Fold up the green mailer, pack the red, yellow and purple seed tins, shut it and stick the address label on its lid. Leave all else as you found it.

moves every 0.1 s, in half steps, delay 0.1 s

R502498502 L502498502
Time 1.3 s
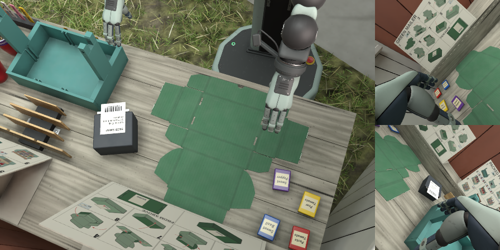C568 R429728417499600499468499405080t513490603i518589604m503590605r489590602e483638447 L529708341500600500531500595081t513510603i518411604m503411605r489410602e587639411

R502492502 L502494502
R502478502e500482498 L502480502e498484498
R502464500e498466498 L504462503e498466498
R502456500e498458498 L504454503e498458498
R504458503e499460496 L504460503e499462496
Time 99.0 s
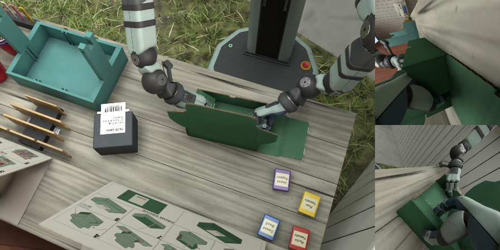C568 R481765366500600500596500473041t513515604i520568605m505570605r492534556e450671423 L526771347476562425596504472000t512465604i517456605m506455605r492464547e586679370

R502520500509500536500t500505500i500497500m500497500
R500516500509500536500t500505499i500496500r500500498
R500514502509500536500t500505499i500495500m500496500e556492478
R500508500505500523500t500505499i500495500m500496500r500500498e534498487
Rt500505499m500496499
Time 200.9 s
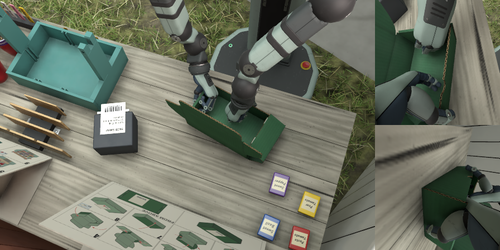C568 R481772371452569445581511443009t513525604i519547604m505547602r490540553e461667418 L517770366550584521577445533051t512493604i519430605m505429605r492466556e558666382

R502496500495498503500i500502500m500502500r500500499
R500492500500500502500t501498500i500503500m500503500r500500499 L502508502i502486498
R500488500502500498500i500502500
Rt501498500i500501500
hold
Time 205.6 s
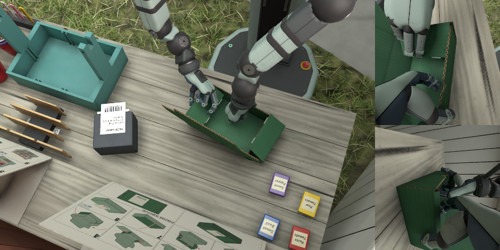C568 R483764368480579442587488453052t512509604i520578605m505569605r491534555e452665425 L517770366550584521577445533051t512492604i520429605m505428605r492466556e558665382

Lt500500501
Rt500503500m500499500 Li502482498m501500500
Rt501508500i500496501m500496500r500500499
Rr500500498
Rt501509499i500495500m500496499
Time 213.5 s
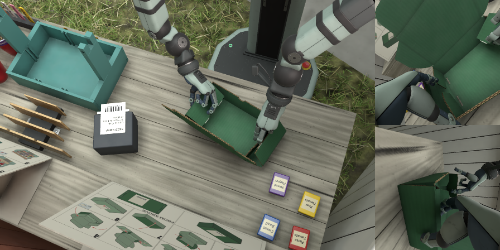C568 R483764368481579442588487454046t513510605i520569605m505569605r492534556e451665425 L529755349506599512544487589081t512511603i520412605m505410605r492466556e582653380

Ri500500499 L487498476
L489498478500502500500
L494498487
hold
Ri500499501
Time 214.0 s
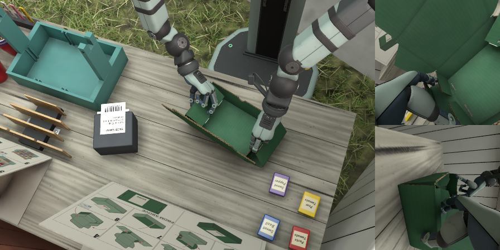C568 R483764368481579442588487454046t513510605i520569604m505569605r492534556e451665425 L526755343507599513546485588081t512511603i520412605m505410605r492466556e580655379

hold
L502500502
L504506503
L504512503500502500500
L502512502
L501510504
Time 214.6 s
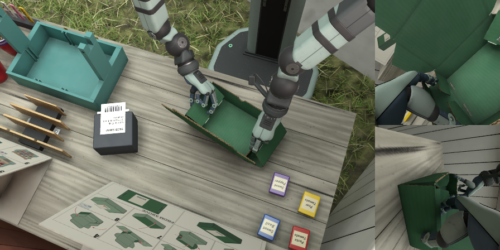C568 R483764368481579442588487454046t513510605i520569605m505569605r492534556e451665425 L526756343507599513547485587081t512511603i520412605m505410605r492466556e580655378

L503508508
L504510511
L504510513
Ri500499500 L504512515i501500500
L504514515
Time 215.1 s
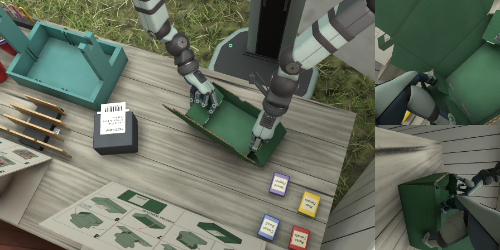C568 R483764368481579442588487454046t513510605i520569605m505569605r492534556e451666425 L526757344506599512547487587081t512511603i519409604m505410605r492466556e580656378

L504516515
L504514513i502502501
hold
L504510503
Li500499500
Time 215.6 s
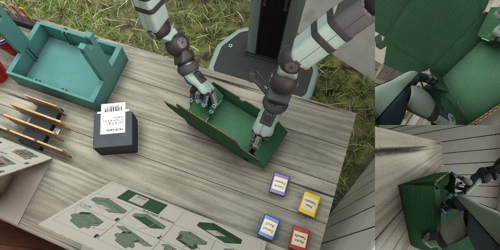C568 R483764368481579442588487454046t513509605i520568605m505569605r492534556e451666425 L527760346507599512547486587081t512511603i521412605m505410605r492466556e580657378

Li499499500
hold
Lm500500501
L502496502
hold
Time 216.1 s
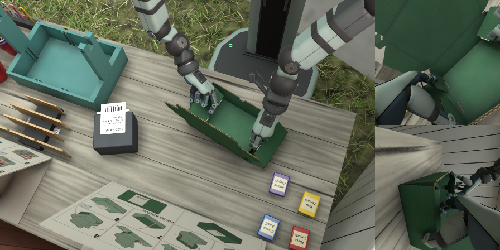C568 R483764368481579442588487454046t513509605i520568605m505569605r492534556e451665425 L527760346507599513547485587081t512511603i520411604m505410605r492466556e580657378

Rt499501500i500500499
Lm500500499
hold
L501502504
L505504509500498502500
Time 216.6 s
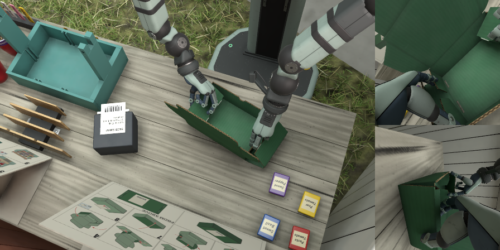C568 R483764368481579442588487454046t512510605i520569605m505569605r492534556e451665425 L527759346507599513547485587081t512511603i520411604m505410605r492466556e580656378

Ri501500501 L508508511
Rt500501500 L508508511
L507506509
hold
Ri500499500
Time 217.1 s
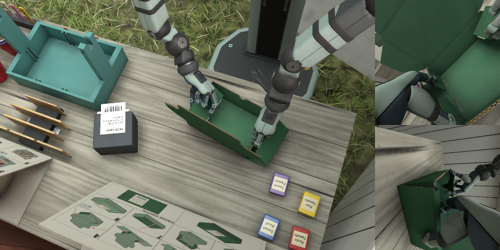C568 R483764368481579442588487454046t512510605i521569605m505569605r492534556e451665425 L528761349506599513546486587081t512511603i520411604m505410605r492466556e580657378

Lm500501500
Ri499499500 Lm500501501
Lt499508497m500499500
Lt499513494
hold
Ri500499500 Lm500501500
Lt500503498
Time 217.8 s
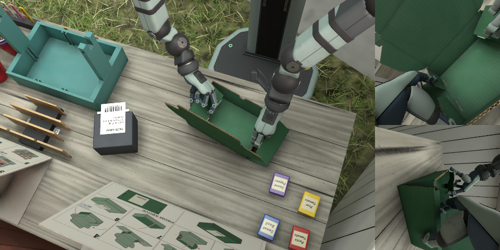C568 R483764368481579442588487454046t512510605i520569605m505569605r492534556e451665425 L528761349506599513546486587081t512520599i520411604m506409605r492466556e580657378

Lt500501500
Lt500499501
Lt500498501
hold
hold
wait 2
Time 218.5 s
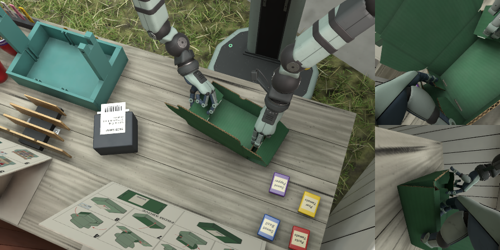C568 R483764368481579442588487454046t512510605i520569605m505569605r492534556e451665425 L528761349506599513546486587081t512521599i520411604m506410605r492466556e580657378

L500500502
Ri500498500
hold
L502500500
hold
Ri500499500 L502502502498498500500
L499506506490490503500m500499500e490512497
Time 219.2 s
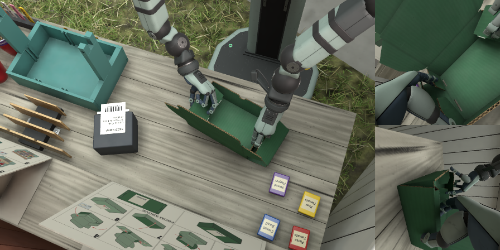C568 R483764368481579442588487454046t512510605i520568605m505569605r492534556e451665425 L528761348506599513546486588081t512521599i520411604m506410605r492466556e580657378

Rt501500500 L497512510483482506500m499500500
L498514512478480509500
L498514512480484509500t501497502m499500500
L499510508487492504500t502495503
Lt502493504
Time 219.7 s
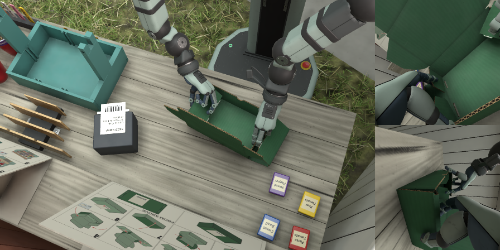C568 R483764368481579442588487454046t513510605i520568605m505569605r492534556e451665425 L527764350500600498534502594081t510522598i520411604m506410605r492466556e575660377

Lt503494503
Lt504495503
Lt503489505m500501500
Lt503487505
L500506502498498502500t503487505
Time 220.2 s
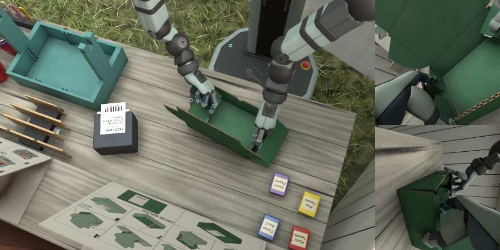C568 R483764368481579442588487454046t513510605i520568605m505569605r492534556e451666425 L527764350500600497534503594081t511518600i520411604m505410605r492466556e574660378

Ri501500499 L501508504t503487504
Rt500501500 L503508507498498502500t503491503
L503508507498498502500
L503510507498498502500
Lt502497501
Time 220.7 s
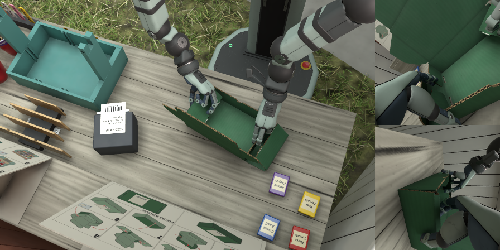C568 R483764368481579442588487454046t513509605i521568605m505569605r492534556e451666425 L528766351499600496533504594081t513506605i520411604m505410605r492466556e573661377

Rt499501500i500500501 L502502502498498500500t501500500
hold
Ri499500501 Lt500502499
Lt498504498
Rt500502500 Lt498505498
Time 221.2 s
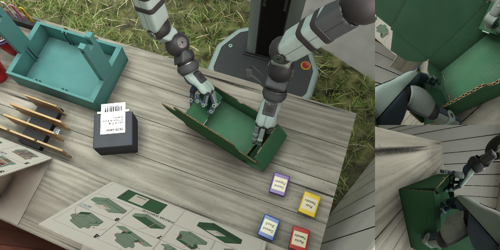C568 R483764368481579442588487454047t512509605i520569606m505569605r492534556e451665425 L528766351499600495532505595081t515505605i520411604m505410605r492466556e572662377

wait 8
Ri501499499
hold
hold
hold
hold
hold
Rt501501499
Ri500499501
hold
Rt500501500
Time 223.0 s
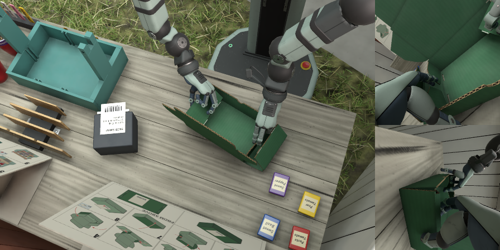C568 R483764368481579442588487454046t513510604i520569605m505569605r492534556e451665425 L528766351499600495532505595081t513510603i520411604m505410605r492466556e572662377

hold
hold
Ri499499500
Rt500501501
hold
hold
Rt499501500
hold
hold
Ri501499500
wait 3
Ri500500499
hold
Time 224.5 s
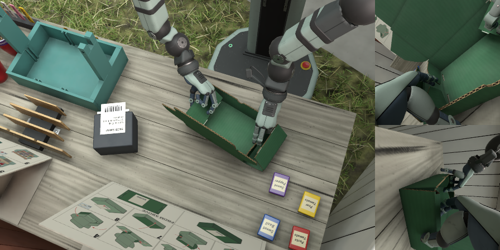C568 R483764368481579442588487454046t512510605i520568605m505569605r492534556e451665425 L528766351499600495532505595081t513510603i520411604m505410605r492466556e572662377

hold
hold
hold
Rt500500499
hold
hold
Ri500499501
hold
Rt500500501
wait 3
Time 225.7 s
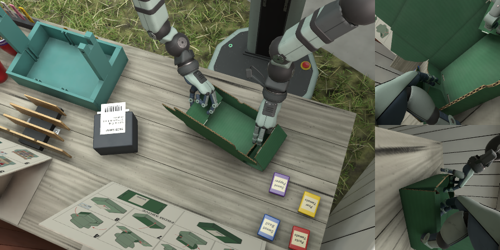C568 R483764368481579442588487454046t512509605i520569606m505569605r492534556e451665425 L528766351499600495532505595081t513510603i520411604m505410605r492466556e572662377

hold
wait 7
Ri499500499
hold
hold
Ri500499500
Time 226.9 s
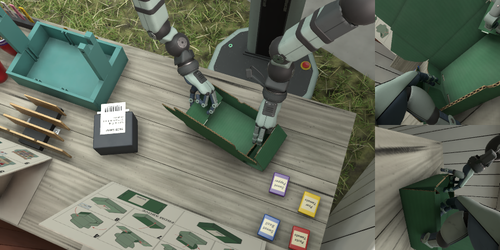C568 R483764368481579442588487454046t512510605i519569605m505569605r492534556e451665425 L528766351499600495532505595081t513510603i520411604m505410605r492466556e572662377

hold
hold
Ri501499500
hold
hold
Ri501499501
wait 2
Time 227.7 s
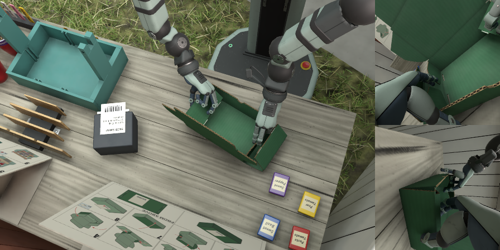C568 R483764368481579442588487454046t512509605i520569605m505569605r492534556e451665425 L528766351499600495532505595081t513510603i520411604m505410605r492466556e572662377

Ri500499500
hold
hold
Ri499500500
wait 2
Ri500500499
hold
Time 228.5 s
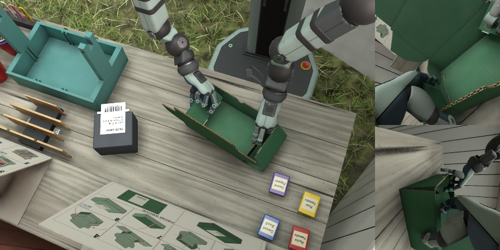C568 R483764368481579442588487454046t512510605i520569606m505569605r492534556e451665425 L528766351499600495532505595081t513510603i520411604m505410605r492466556e572662377

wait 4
Ri500499501
hold
hold
Ri501499500
hold
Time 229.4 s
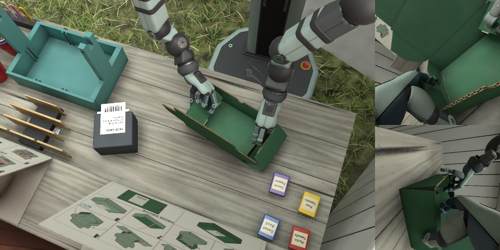C568 R483764368481579442588487454046t512509605i520569606m505569605r492534556e451665425 L528766351499600495532505595081t513510603i520411604m505410605r492466556e572662377

hold
hold
hold
Ri500499500
hold
hold
hold
hold
hold
Ri499499500
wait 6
Ri501500499
hold
hold
hold
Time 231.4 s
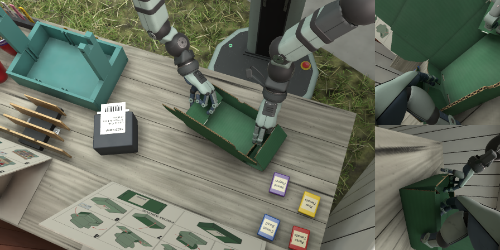C568 R483764368481579442588487454047t512509605i520569605m505569605r492534556e451665425 L528766351499600495532505595081t513510603i520411604m505410605r492466556e572662377

hold
Ri500499501
hold
hold
hold
hold
hold
hold
hold
hold
hold
Ri499499500
hold
hold
hold
Ri500499500
hold
Ri501499500
hold
hold
hold
hold
hold
Ri500499499
hold
hold
hold
hold
Ri500500501
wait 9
Ri499499500
hold
hold
hold
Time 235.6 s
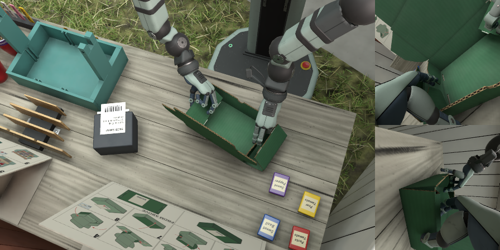C568 R483764368481579442588487454046t512509605i520568605m505569605r492534556e451665425 L528766351499600495532505595081t513510603i520411604m505410605r492466556e572662377

hold
Ri501499499
hold
hold
hold
hold
Ri500500501
hold
hold
hold
Ri500499500
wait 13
Ri500499499
hold
hold
hold
hold
hold
Ri500500501
hold
hold
hold
hold
hold
hold
hold
hold
Ri500499500
hold
hold
hold
hold
hold
hold
hold
Ri500499499
Lt500495501i500504501m500502500
L503484505t500490501i500507501m500505500
L505464507t500487501i500510501m500509500
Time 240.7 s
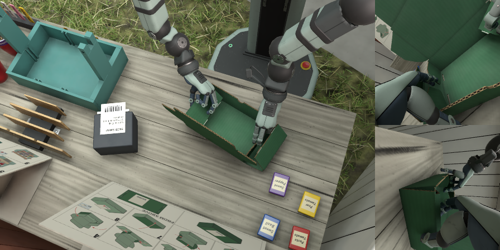C568 R483764368481579442588487454046t512509605i520568605m505569605r492534556e451665425 L528766351499600495532505595081t513509603i520412604m505411605r492466556e572662377

L503446507t500487501i500510500m500511500
L501440504t500488500i500510500m500511500
Ri500500501 L501446494t500494500i500511500m500511500
L502460484t500495500i500510500m500511500
L506468475507502509500t500495500i500505500m500505500
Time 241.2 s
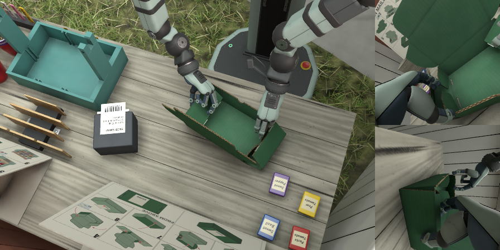C568 R483764368481579442588487454046t512509605i520569605m505569605r492534556e451665425 L528754352499600495532505595053t513492604i520427605m505425605r492466556e576652381

L509468469515504520500i500504500m500505500
Ri500499500 L513466464518506527500t500495500m500501500
L518468462520508529500t500501500i500501500
L520474460522508531500t500501500i500501500
L520480458522506531500t500501500m500502500
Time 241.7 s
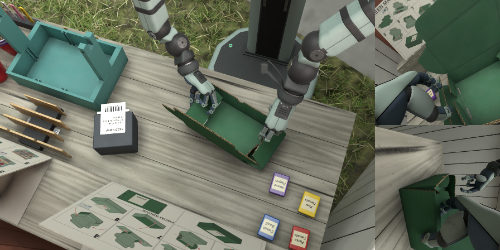C568 R483764368481579442588487454046t512509605i520569606m505569605r492534556e451666425 L530745343481598508535499594041t513487604i520434605m505432605r492466556e598652380

L523486457522506530500t500499500
L524490457520508529500t500499500
L524494457520508529500
Rt501501499 L523496455522506531500
L517498454522506531500
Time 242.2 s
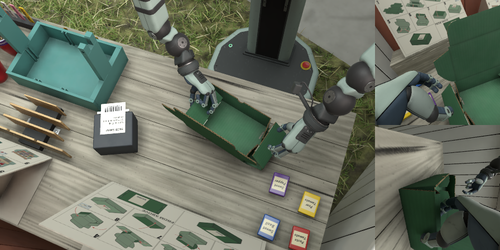C568 R483764368481579442588487454046t512509605i520569606m505569605r492534556e451665425 L535742332456585530543491590040t513487604i520435605m505434605r492466556e615663378

L513500453522506530500
Rt500501500 L500504456520506529500
L490506458520506529500
L481508463522506530500
Rt500502500 L478510470522506530500
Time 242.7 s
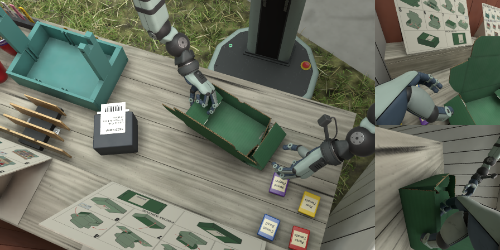C568 R483764368481579442588487454046t513509604i520569606m505569605r492534556e451665425 L536742319438562548552487584040t513487604i520435605m505434605r492466556e615680373

L479510477517504525500
L479508479510502516500
Ri500500499 L478506483505502509500
L480504487
L489502492
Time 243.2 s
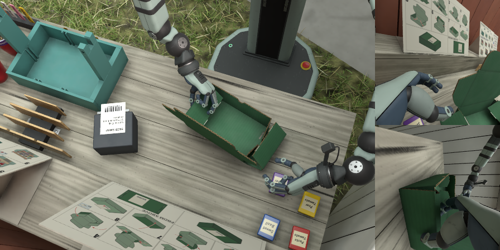C568 R483764368481579442588487454046t513510604i520569605m505569605r492534556e451665425 L530744312430542558558486580040t513487604i520435605m505434605r492466556e603699370

hold
L499498504
Rt499501501i501499501
hold
hold
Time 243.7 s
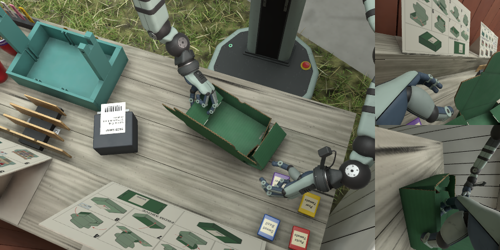C568 R483764368481579442588487454046t513510604i520569605m505569605r492534556e451665425 L528744311430542558558486580040t513487604i520435605m505434605r492466556e600701370

Ri500499500
L499496506
hold
hold
Rt500501499i499499500
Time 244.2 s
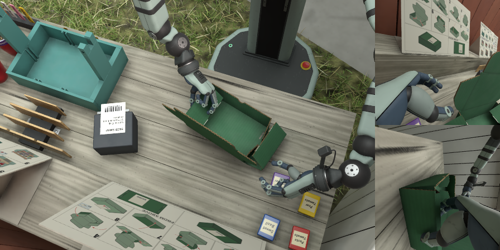C568 R483764368481579442588487454046t512510605i520569605m505569605r492534556e451665425 L528744311430542558558486580040t513487604i520435605m505434605r492466556e600700370

hold
L493502509t500497500i500503500m500502500
L479510521500500498500t500495500i500505500m500505500
L463518533i500505500
Rt500501500 L454524540502500498500t500496500i500505500m500504500
Rt500501500 L451526541t500496500i500504500m500504500
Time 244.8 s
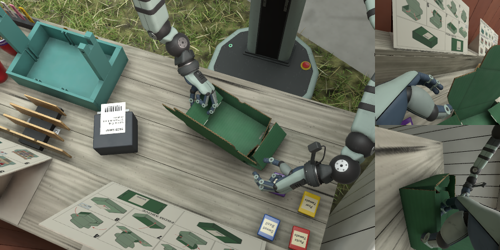C568 R483764368481579442588487454046t512510604i520569605m505569605r492534556e451665425 L523747315431542558558485580032t513483604i520439605m505439605r492466556e600699370

Rt499500500 L456524540t500496500i500503500m500504500
Rt499500500 L461522535502498498500t499500500i500501500m500500501
Rt500500501i501499500 L470518528t500492498i500505499m500504499r500500499
Rt501500500 L479510521t500499500i500501500m500501500r500500499
L488504512t501494499i500504499m500504499
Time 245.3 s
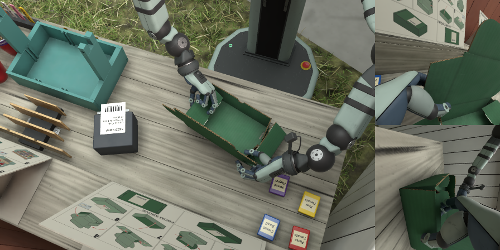C568 R483764368481579442588487454046t512510605i520569605m505569605r492534556e451665425 L512754324431542559557483580021t513478604i520445605m505443605r492466555e598700369

Lt500503501i500498501m500500501r500500501
Ri500499500 Lt500501500i500498500r500500501
Lt500502501
Lt500498501i500503500m500503500
Lt500496500i500505500m500506499
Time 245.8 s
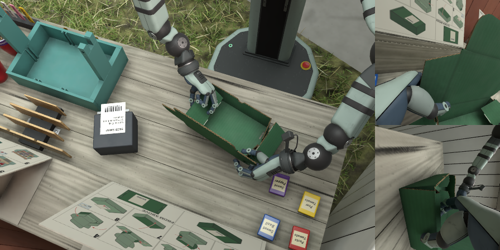C568 R483764368481579442588487454046t513510604i520569605m505569605r492534556e451665425 L511754325431542558557483580022t513478604i520443605m505443606r492466556e598700369

Lt500494500m500506500
Lt500494500i500506500m500505500
Li500505500m500505500
Ri499499500 Lt500495500i500505500m500505500
Lt500495500i500506500m500505500
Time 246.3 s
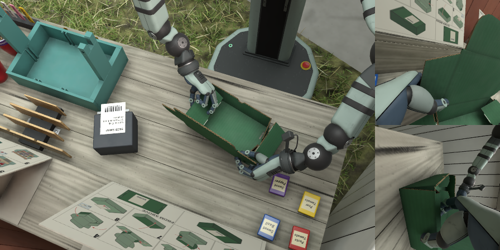C568 R483764368481579442588487454046t513510604i520569605m505569605r492534556e451665425 L511754325431542558557483580007t513471605i520451606m505452605r492466556e598700369

Lt500495500i500506500m500505500
Lt500495500m500505500
Lt500496499i499502499m500502499
Lt501487494i498505497m499505496r500500498
Ri501500500 Lt502479490i497509495m499509494
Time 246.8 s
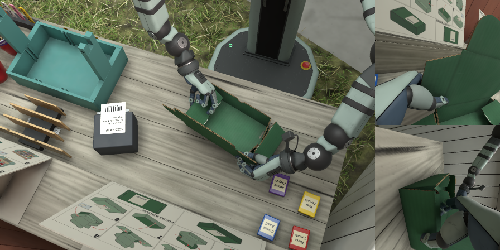C568 R483764368481579442588487454046t513510604i519568605m505569605r492534556e451665425 L511754325431542558557483580000t513468605i520456606m505456606r492466556e598700369

Lt503477489i498511495m499510494r500500497
L502498502
Lr500500498
Lr500500498
Lr500500498
hold
L500498502r500500498
L500504502
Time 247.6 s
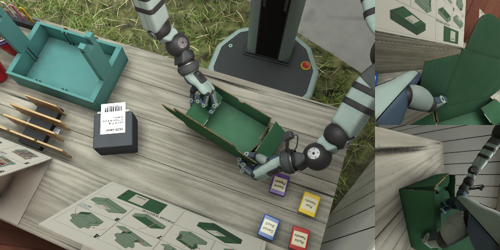C568 R483764368481579442588487454046t513510604i520569605m505569605r492534556e451665425 L511754325431542558557483580000t513466604i522457605m504456605r492466551e598700369

L501506504498500502500
L507504509491500507500t502478490i495510495r500499498
Ri500499500 L508504513484500510500
L510504516484502512500
L512504518484502510500
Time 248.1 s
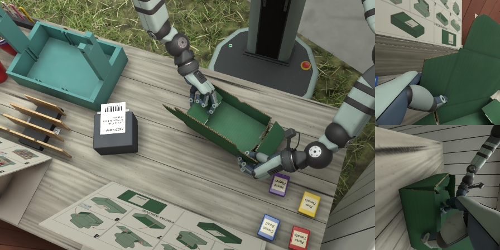C568 R483764368481579442588487454046t513510604i520569605m505569605r492534556e451665425 L511754325429542556558489581000t514466604i520456605m504456605r492466549e600701370

L512504518484500510500t501480490i499512495r500499499
Rt500501500 L510504516489500508500
hold
Rt499501500 L501504506498500502500
hold
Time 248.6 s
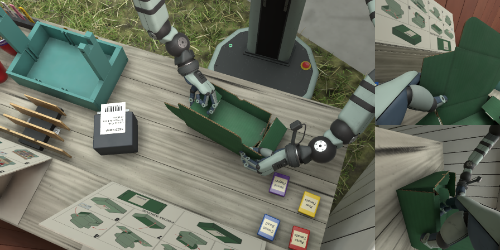C568 R483764368481579442588487454046t513509604i520568605m505569605r492534556e451665425 L514754328425542551558505581000t514466604i521455606m504457605r492464547e604702371

hold
L501506506t500476488i495515493m500510494
Rt499502500 L501510506t501471484i494518491m500512493r500499500
Ri500501500 L503508508500498498500m500513493
Rt499502501 L506508515500496498500t501470483i493518491
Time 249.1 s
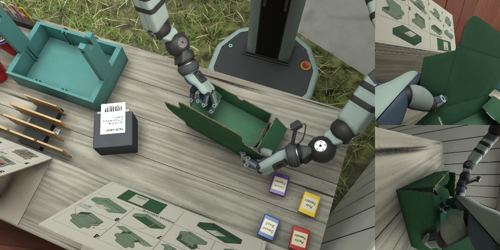C568 R483764368481579442588487454047t513509604i520568605m505569605r492534556e451665425 L514755328425542550558506581000t515466604i523455605m504457604r492464547e604703371

L508508517500496500500
L510508518500496500500
Rt500503500 L510510518500496498500
L508510517500496498500e516506504
Lt501471484m500514491
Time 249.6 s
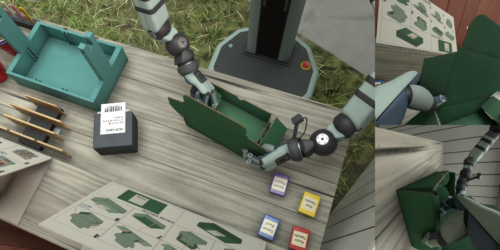C568 R483764368481579442588487454047t512510605i520569605m505569605r492534556e451665425 L515754330422542546554507584000t514465604i519455605m504456605r492463547e608701371

Rt500502499
hold
hold
R502498502511500492500i500499500
R502496502522500485500
R502494502527498482500
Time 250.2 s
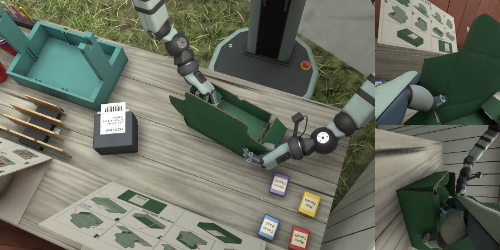C568 R483764368483581444587487453046t512510604i520569605m505569605r492534556e451665425 L516754331422542546553508584000t513465604i519456605m505456605r492463547e610701372

R504494503529498482500
R502494502529498482500
R502496502527498482500t500503500
R502496502527500482500
R502496502527500482500
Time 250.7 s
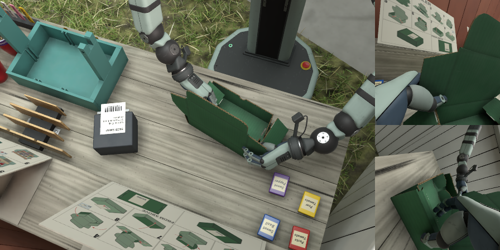C568 R484763369498594467586484451046t513510604i520569605m505569605r492534556e452662426 L516754331422542546553508584000t513465604i519456605m505456605r492463547e610701372

R502498502527498480500 L503510507
R500498502525498481500
R500498502516498490500
hold
R502498500500500500500 Lt500472484
